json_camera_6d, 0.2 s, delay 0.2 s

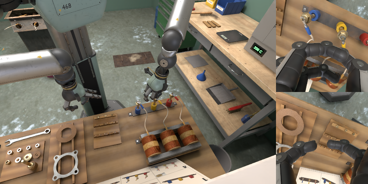R -284 69 722, -2 64 77, 75 -50 44, 17, tips 0 -18 129, 23 101 131, 0 16 130, -23 103 129. L 72 28 756, -19 68 71, 81 -30 50, 29, tips 0 17 138, 23 22 98, 0 -29 147, -23 22 97. Base. Camera 762, 3 -64 -77
{"right": {"position": [-0.284, 0.069, 0.722], "rotation": [-0.665, -0.584, 0.466, 0.746, -0.502, 0.437], "gripper": 0.017, "thumb": [0.000, -0.018, 0.129], "index": [0.023, 0.101, 0.131], "middle": [0.000, 0.016, 0.130], "ring": [-0.023, 0.103, 0.129]}, "left": {"position": [0.072, 0.028, 0.756], "rotation": [-0.557, -0.670, 0.491, 0.809, -0.304, 0.503], "gripper": 0.029, "thumb": [0.000, 0.017, 0.138], "index": [0.023, 0.022, 0.098], "middle": [0.000, -0.029, 0.147], "ring": [-0.023, 0.022, 0.097]}, "base": [0.000, 0.000, 0.000]}

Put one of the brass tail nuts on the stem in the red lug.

{"right": {"position": [-0.276, 0.066, 0.724], "rotation": [-0.666, -0.585, 0.463, 0.746, -0.497, 0.444], "gripper": 0.017, "thumb": [0.000, -0.018, 0.129], "index": [0.023, 0.103, 0.129], "middle": [0.000, 0.016, 0.131], "ring": [-0.023, 0.102, 0.129]}, "left": {"position": [0.080, 0.026, 0.760], "rotation": [-0.557, -0.671, 0.489, 0.807, -0.298, 0.510], "gripper": 0.029, "thumb": [0.000, 0.017, 0.138], "index": [0.023, 0.022, 0.098], "middle": [0.000, -0.030, 0.146], "ring": [-0.023, 0.022, 0.097]}, "base": [0.036, 0.083, -0.015]}
